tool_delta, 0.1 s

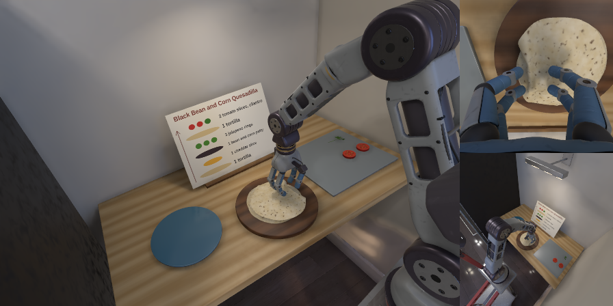R 107 634 680, 0 100 0, -87 0 -49, 40, tips 18 -28 146, 18 27 147, -18 28 146, -18 -28 147. Camera 698, -8 57 82, 99 14 0

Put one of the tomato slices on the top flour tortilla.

R500500491500500500501t500500500i500501500m500500500r500500500
